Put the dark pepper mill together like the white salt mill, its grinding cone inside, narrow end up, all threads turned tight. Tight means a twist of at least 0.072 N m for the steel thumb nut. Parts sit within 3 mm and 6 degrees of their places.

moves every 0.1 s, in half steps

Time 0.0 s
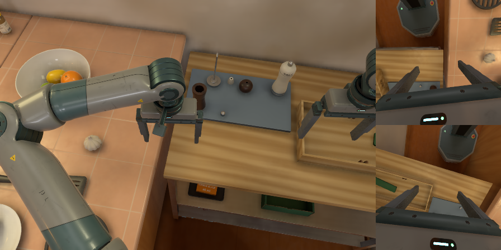C561 R596671339500600500400500503128e673617306 L492686343500600500400500503128e412632320

R500498497 L500498497
B500500504
B500498513
B501496526
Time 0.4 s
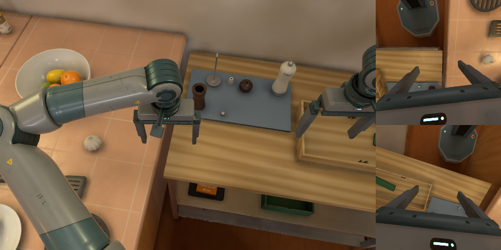C561 R593671340500600500400500500128e672617308 L490686341500600500400500500128e411632318

B502495539
B502494550
B502493559
R498498497 B503492567
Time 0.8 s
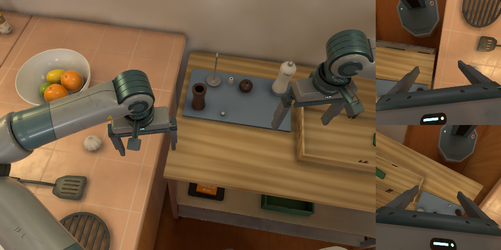C561 R576671348500600500401500484128e660617327 L474686333500600500401500484128e401632299

B503491572
B503491575
B503491575
B503491573
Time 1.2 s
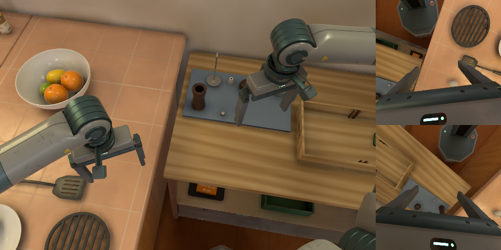C561 R550671355500600500407500463128e637617353 L455686317500600500407500463128e391632268

B502491569
B502492562
B502494552
B502495542
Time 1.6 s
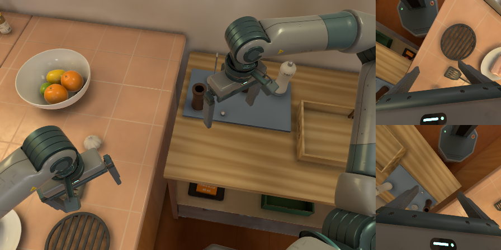C561 R530671355500600500415500447128e614617370 L442686301500600500415500447128e388632240

B501496530
B501498517
hold
hold
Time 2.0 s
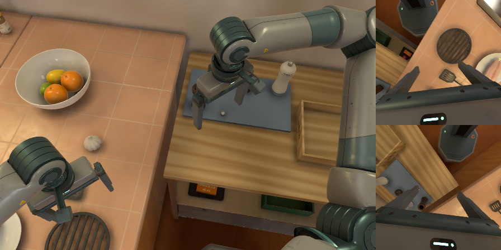C561 R525671355500600500418500443128e606617374 L439686297500600500418500443128e388632231

hold
hold
R506506508499508498500
R509516523497518500500
R518534546495538496500
